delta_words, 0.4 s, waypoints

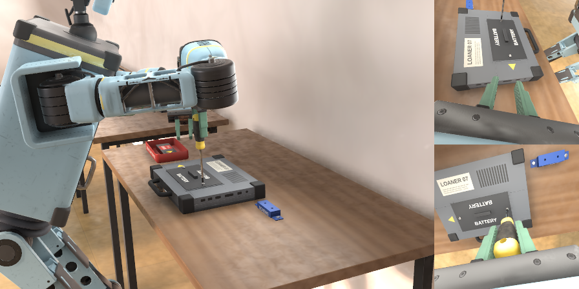R -63 377 1443, 3 100 2, 40 0 -92, 33. L -132 465 1733, 4 64 -76, -100 1 -4, 30. Base. Camera 584, -1 28 96, 100 5 0

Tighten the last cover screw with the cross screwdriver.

R left 1 away 1 ccw 52 close 32 L right 0 B500500500
